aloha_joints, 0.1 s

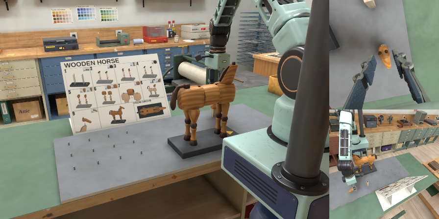R joints 8 44 -10 84 9 52 69, 582 -145 109, 0 0 -100, 100 0 0, 41. Torso joints 430. Base. Camera -340 495 479, 85 -37 -37, -41 -91 -2
[0.148, 0.775, -0.166, 1.469, 0.149, 0.911, 1.209, 0.30, 0.430, 0.000, 0.000, 0.000]

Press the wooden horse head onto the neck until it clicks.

[0.151, 0.807, -0.162, 1.480, 0.155, 0.868, 1.204, 0.30, 0.430, 0.000, 0.000, 0.000]
